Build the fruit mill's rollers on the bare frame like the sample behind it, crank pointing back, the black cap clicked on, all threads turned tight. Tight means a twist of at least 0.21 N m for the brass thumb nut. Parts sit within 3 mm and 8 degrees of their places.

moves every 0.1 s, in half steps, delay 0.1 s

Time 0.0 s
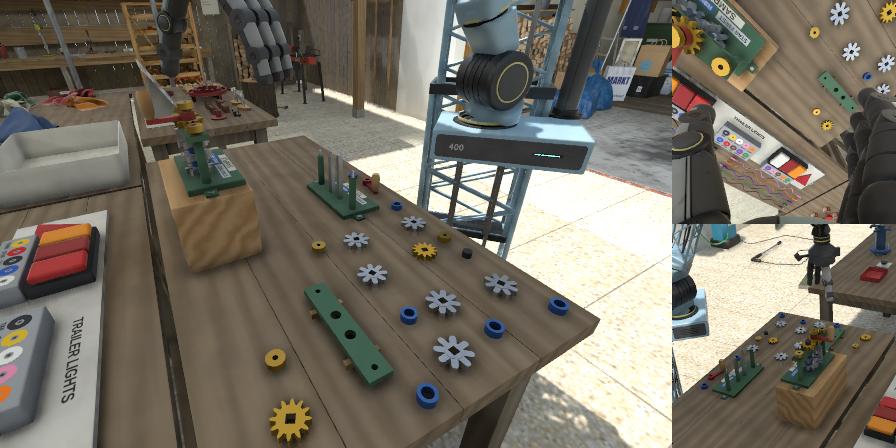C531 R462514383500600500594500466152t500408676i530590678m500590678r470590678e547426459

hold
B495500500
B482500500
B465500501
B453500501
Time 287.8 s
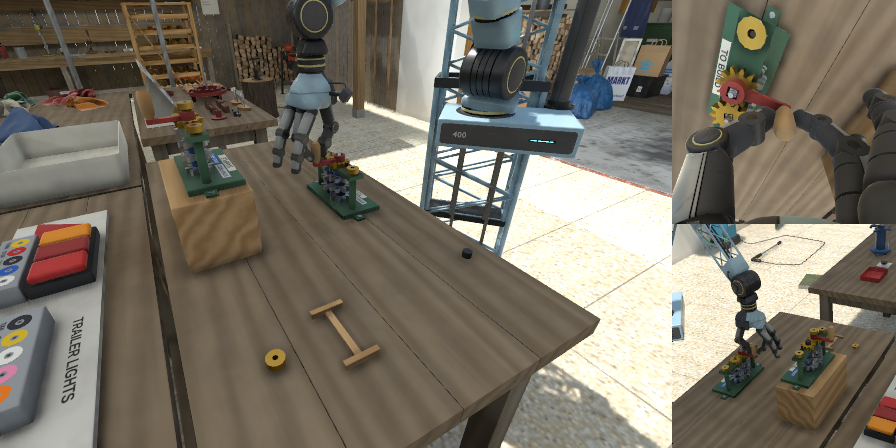C531 R490570447500600500437500423016t500480675i530595676m500519677r470595676e570422478

R502502501t500505498m500490497r500499500
Rt500499500m500500501r500501500
R502496501m500500499r500501500
R502476501t500499500m500499499
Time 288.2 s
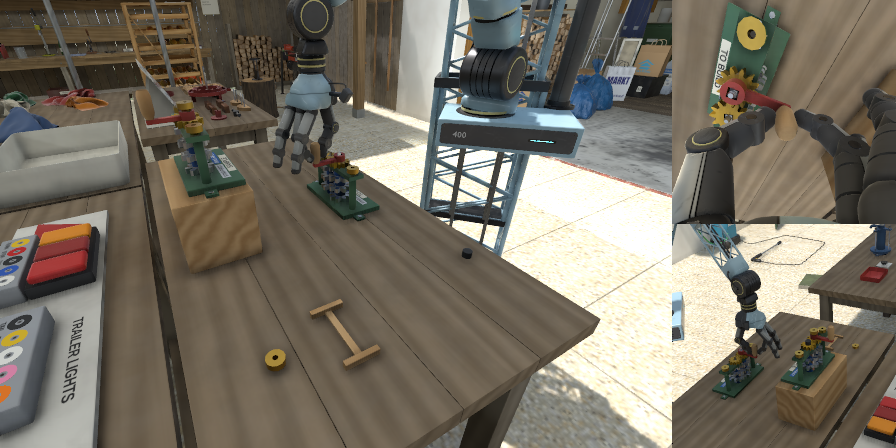C531 R490570447500600500437499423019t500479675i530595676m500521679r470596676e570422478

R501452498t500499500m500499499
R499426488500496500500t500497500m500502500
R496412474500492500500t500492500i500510495m500507500r500509495
R494424445501484498500t500488500i500519489m500511500r500517490
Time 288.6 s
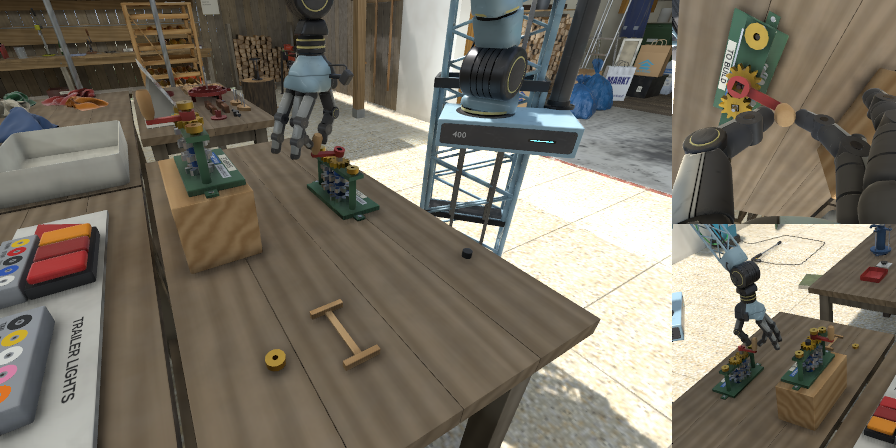C531 R490559446499600499438499421023t500476675i530595676m500522678r470596676e574420481

R494452416501478498500t500491500i500520488m500509500r500517490
R491490397501474498500i500518488m500505500r500516489
R493518394500472500500i500512491r500513490
R493534394500472500500i500508494r500510492
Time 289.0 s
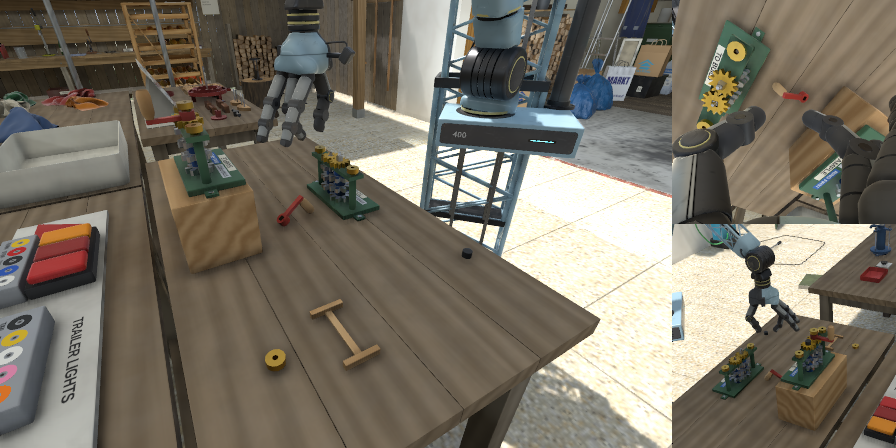C531 R488551429500600500451500413042t500466675i530619662m500532678r470616664e575420478

R492538396500472500500
R491540397499472502500i500502498
R494540396497472501500r500502499
R492540396497472501500
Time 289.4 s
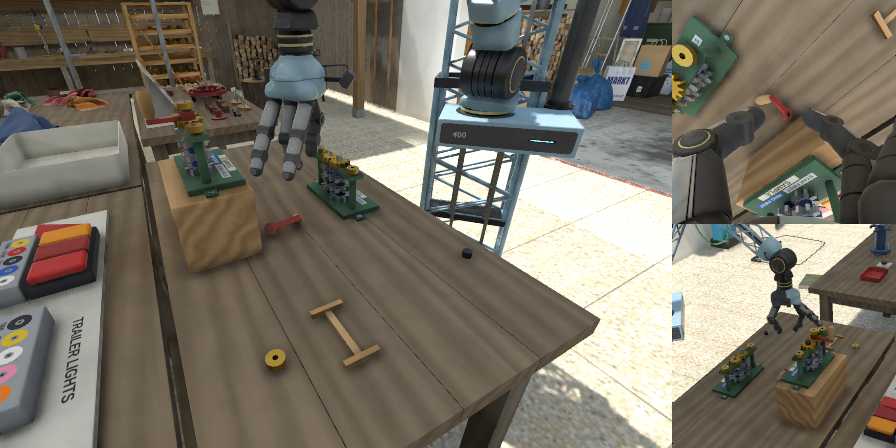C531 R487559407500600501470501405043t500466675i530624658m500532678r470624658e567427466

R492538396499472502500i500501499
R491538397499472502500
R494538396498472499500r500501499
R491540397498472499500
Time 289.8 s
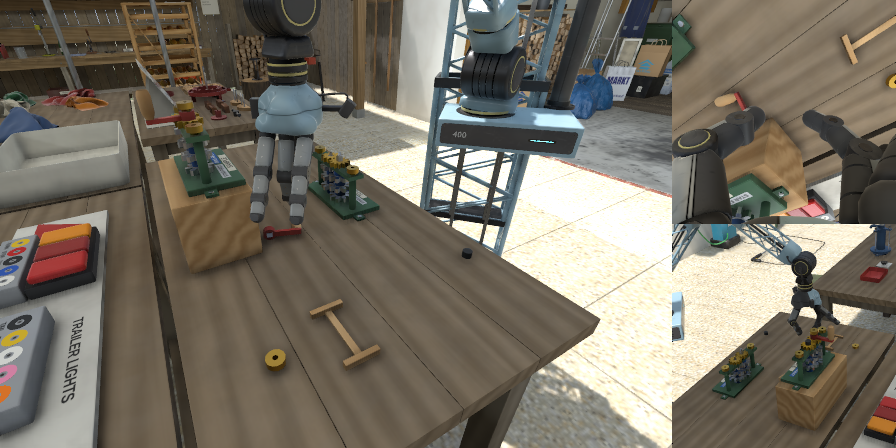C531 R486567386500600501490501401043t500466675i530624657m500532678r470623658e560436453

R491540397497472501500
R494540396499472502500
R494538396499474502500
R492540396497474501500
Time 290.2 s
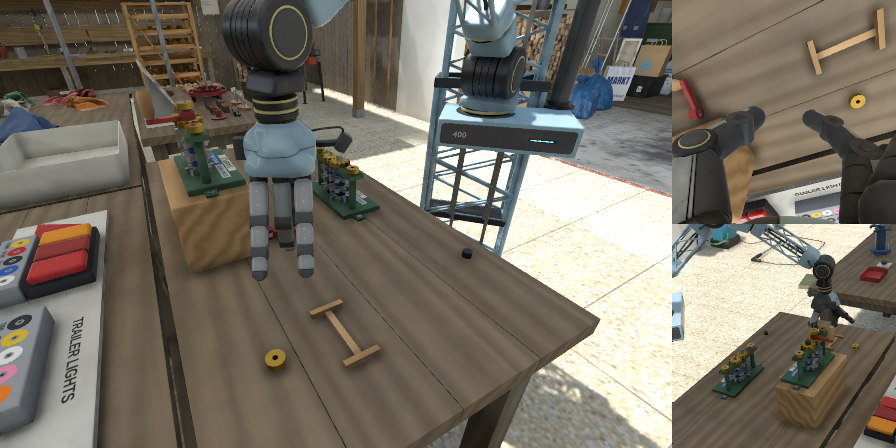C531 R484575364500600501510501400043t500466675i530624657m500532678r470623658e553449441

R491538397497472501500
R491538397497472501500e480580438
R494540396497472501500
R494548405499474502500
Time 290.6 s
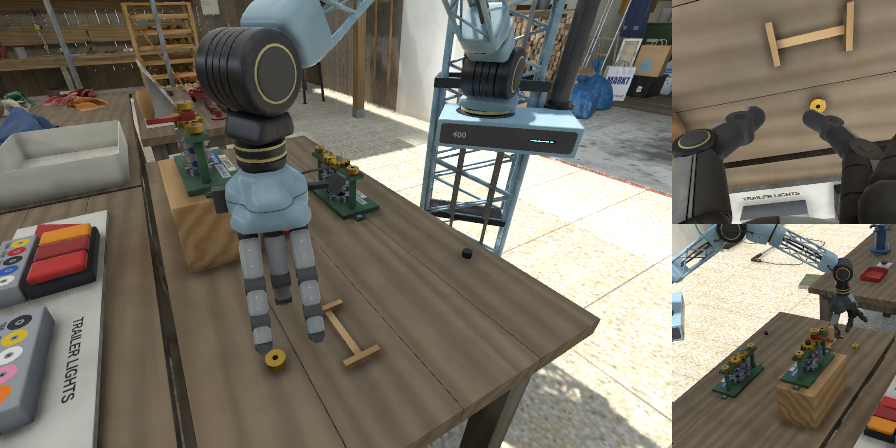C531 R483583343501600500529500404043t500466675i530624657m500532678r470623658e547464428

R492554420499478502500
R495554447497486501500
R498548475497494501500
R500526496
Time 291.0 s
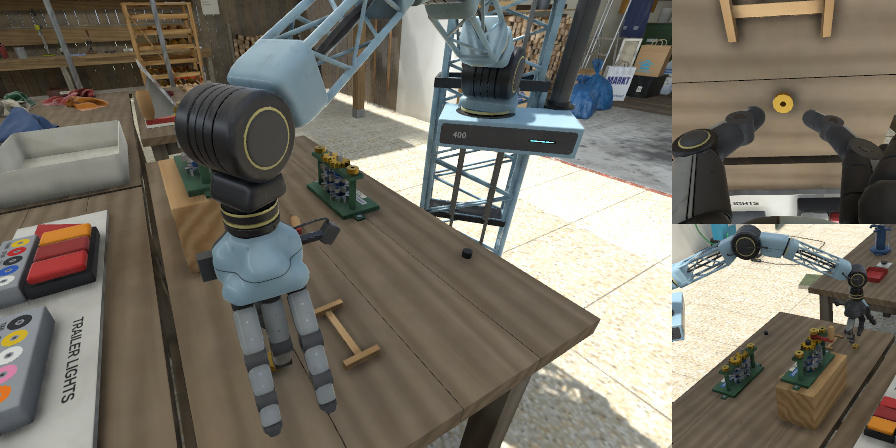C531 R482594328500600500542500409043t500466675i530624657m500532678r470623658e544483418

R500510500
hold
hold
R498512504
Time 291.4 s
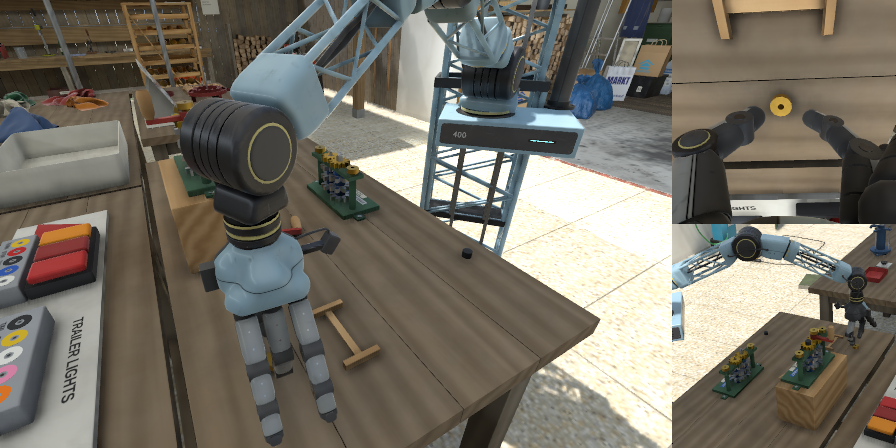C531 R482596328500600500542500409043t500466675i530624657m500532678r470623658e543485417

R498524505
R498530504
R499528502
R500524500
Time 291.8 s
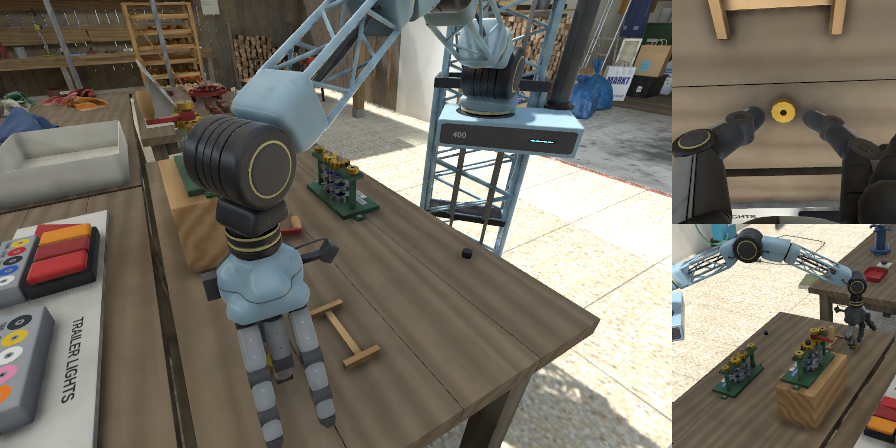C531 R481601329500600500542500409043t500466675i530624657m500532678r470623658e543486416

R500520500
R500512500
hold
hold
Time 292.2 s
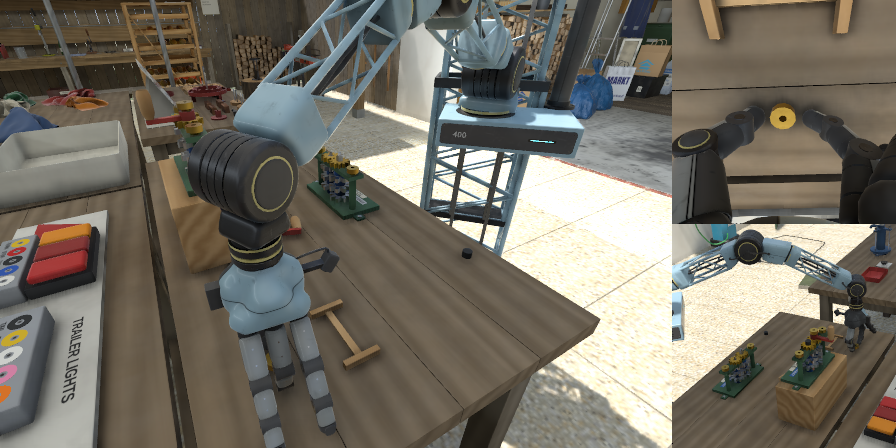C531 R481604329500600500542500409043t500466675i530624657m500532678r470623658e542488416

Rt500502500m500497500
Rt500504500m500496500
hold
Rt500504500m500496500
Rt500504501m500496501
hold
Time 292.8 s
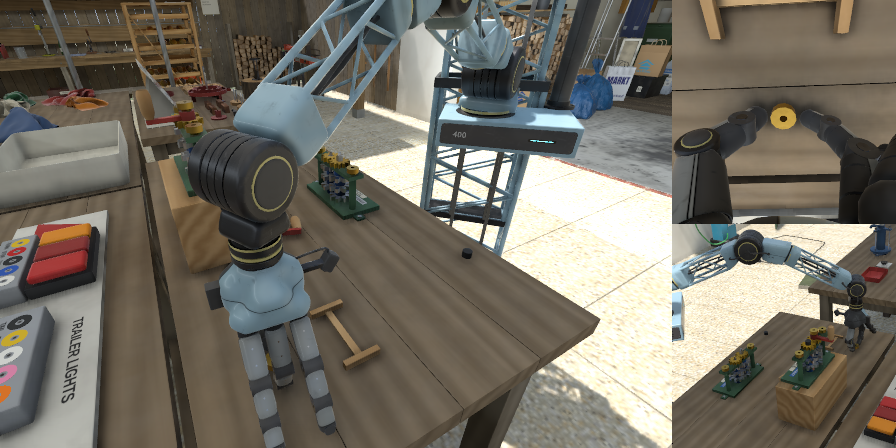C531 R481604329500600500542500409036t500469675i530624657m500529678r470623658e542488416

Rt500504500m500495500
Rt500505500m500494500
Rt500506500m500494500
Rm500495500
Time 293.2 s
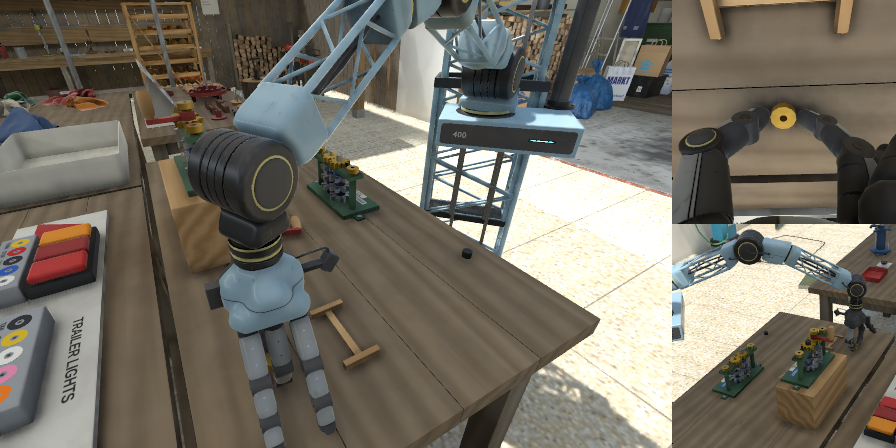C531 R481603329500600500542500409028t500472676i530624657m500524678r470623658e542488416

Rt500501499m500498499
Rt500505498i500498502m500491497r500500499
Rt500510496i500493506m500483494r500496503
Rt500514495m500479492r500493506
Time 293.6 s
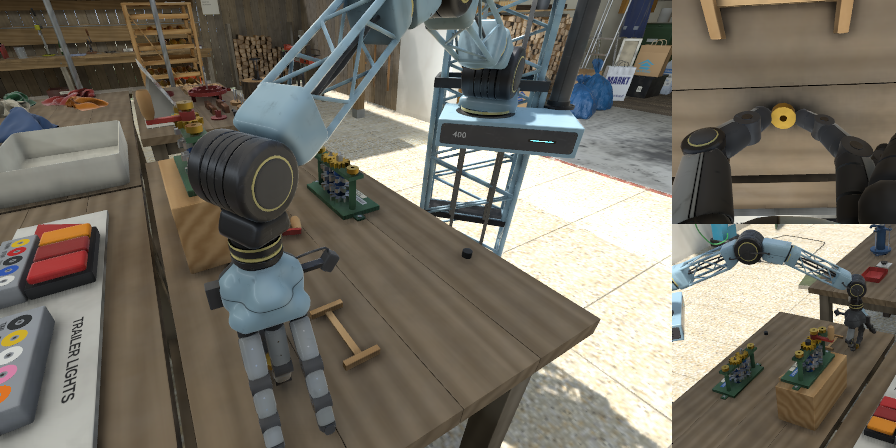C531 R481604329500600500542500409024t500474676i530624658m500521678r470621660e542488416

R503492499i500492506r500493505
R502470501i500492506r500495504
R503446517500494500500i500492506r500495503
R508434545500486500500i500492505r500493504
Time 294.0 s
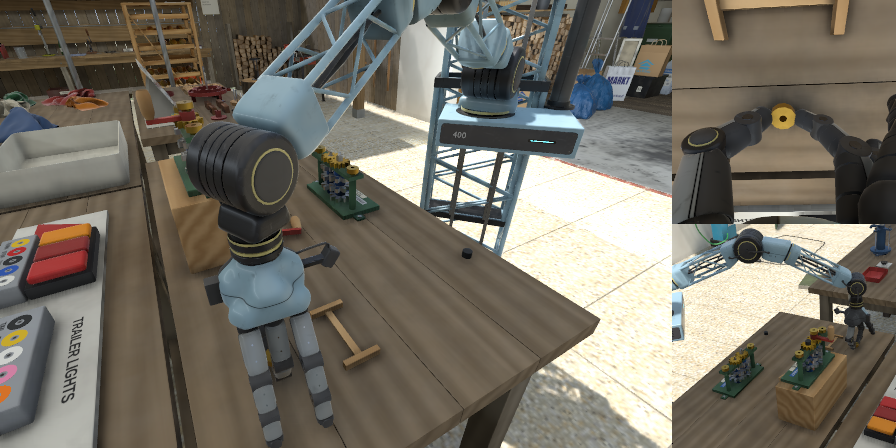C531 R482600329500600500542500409022t500475675i530614666m500520678r470612667e542486416

R513438574500480500500i500492505
R517450593501474498500i500492505r500493504
R518460602501470498500i500492505r500493504
R519464603501470498500i500492504r500493504
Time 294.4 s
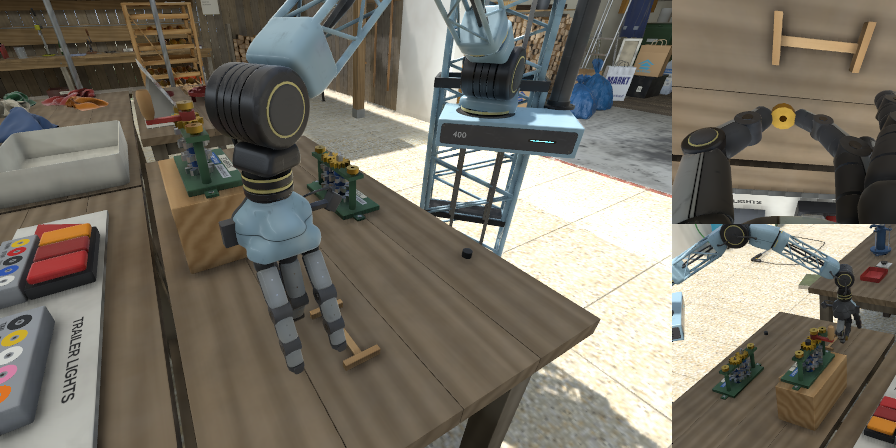C531 R484589345500600500556500417022t500475675i530604672m500520678r470604672e544469427

R519462605501470498500
R519462605501470498500
R519464605503470499500i500497501r500498501
R519464603503470499500
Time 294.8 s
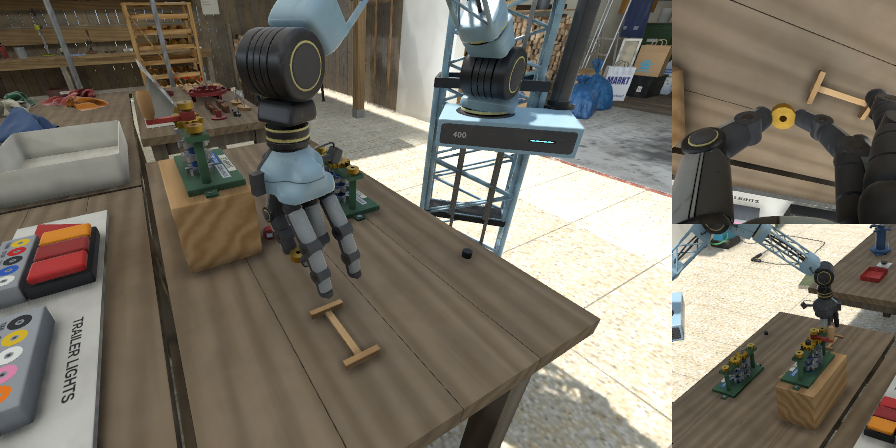C531 R488581366500600499573499431022t500475675i530597675m500520678r470598675e546451443

R519464603503470499500
R519464605501470498500
R519464605501470498500
R519464603501470498500
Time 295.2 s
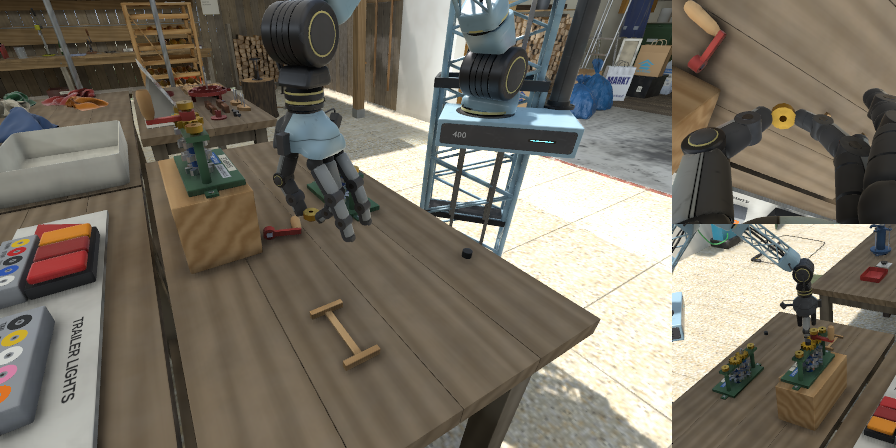C531 R492574388500600499586500449022t500475675i530595676m500520678r470598676e551438459

R519464603503470499500
R519464603503470499500
R517464604501470498500
R517464604501470498500
